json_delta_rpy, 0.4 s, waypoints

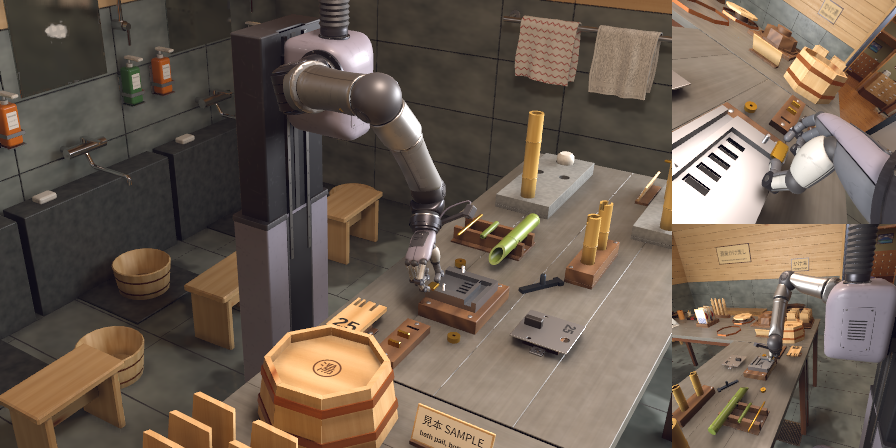R 419 -202 50, 34 -3 -94, 0 -100 3, 18, tips 14 18 90, 14 61 92, 5 36 62, -8 34 55. Base. Camera 1026 -1450 874, -50 74 -44, 83 56 0

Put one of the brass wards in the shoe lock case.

{"arm": {"position": {"x": 0.6, "y": -0.3, "z": -3.1}, "rotation": {"roll": 0.1, "pitch": -9.9, "yaw": 0.6}, "thumb": {"thumb_x": 0.1, "thumb_y": 0.1, "thumb_z": 0.0}, "index": {"index_x": -0.3, "index_y": -0.4, "index_z": -0.1}, "middle": {"middle_x": 0.0, "middle_y": 0.0, "middle_z": 0.1}, "ring": {"ring_x": 0.0, "ring_y": 0.0, "ring_z": 0.1}}, "base": {"forward": 0.0, "left": 0.1, "turn_left": 0.0}}
